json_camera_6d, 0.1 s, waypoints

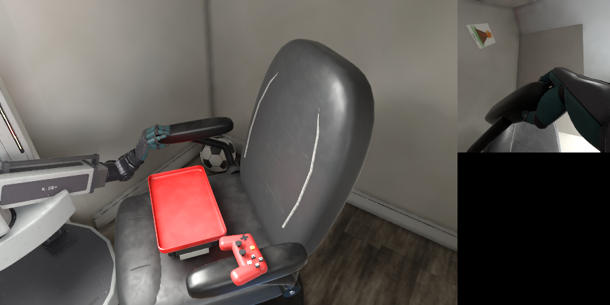R -226 -65 1197, 97 -20 11, -8 -76 -64, 43, tips 15 20 122, 21 78 123, 4 77 122, -12 76 119, -28 77 107. Camera 1345, -1 -78 -62
{"arm": {"position": [-0.226, -0.065, 1.197], "rotation": [-0.207, -0.618, 0.759, -0.083, -0.761, -0.643], "gripper": 0.043, "thumb": [0.015, 0.020, 0.122], "index": [0.021, 0.078, 0.123], "middle": [0.004, 0.077, 0.122], "ring": [-0.012, 0.076, 0.119], "little": [-0.028, 0.077, 0.107]}}

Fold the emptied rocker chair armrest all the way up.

{"arm": {"position": [-0.214, -0.078, 1.190], "rotation": [-0.205, -0.611, 0.765, -0.034, -0.776, -0.629], "gripper": 0.029, "thumb": [0.019, 0.058, 0.106], "index": [0.021, 0.058, 0.120], "middle": [0.005, 0.063, 0.119], "ring": [-0.012, 0.071, 0.118], "little": [-0.028, 0.074, 0.107]}}
